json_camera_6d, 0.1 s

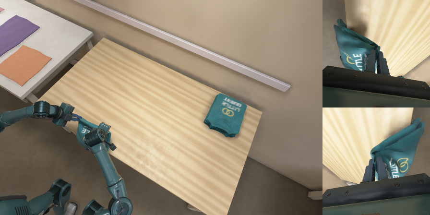R -301 133 969, -9 2 100, -45 89 -6, 8. L -456 60 1003, 39 26 88, 45 -89 6, 6. Base. Camera 1844, 3 -46 -89
{"right": {"position": [-0.301, 0.133, 0.969], "rotation": [0.889, 0.453, 0.073, -0.449, 0.891, -0.064], "gripper": 0.008}, "left": {"position": [-0.456, 0.060, 1.003], "rotation": [-0.802, -0.375, 0.464, 0.450, -0.891, 0.057], "gripper": 0.006}, "base": [0.000, 0.000, 0.000]}

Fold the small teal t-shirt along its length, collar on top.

{"right": {"position": [-0.297, 0.127, 0.975], "rotation": [0.885, 0.460, 0.071, -0.454, 0.887, -0.081], "gripper": 0.007}, "left": {"position": [-0.452, 0.054, 1.007], "rotation": [-0.805, -0.374, 0.462, 0.455, -0.887, 0.075], "gripper": 0.006}, "base": [0.000, 0.000, 0.000]}
